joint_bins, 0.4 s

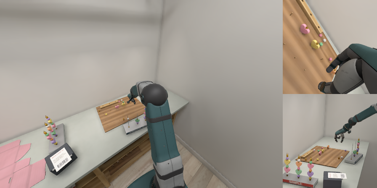R joints 9 29 95 16 -25, 685 -97 134, 4 -26 -96, 98 19 -1, 15, tips 15 26 124, 15 68 125, 6 43 74. Torso joints 568. Base. Camera 20 135 717, 74 -35 -57, -43 -90 0

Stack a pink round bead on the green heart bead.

126 181 67 122 81 40 128 128 128 128 128 128 128 128 128 128 128 128 128
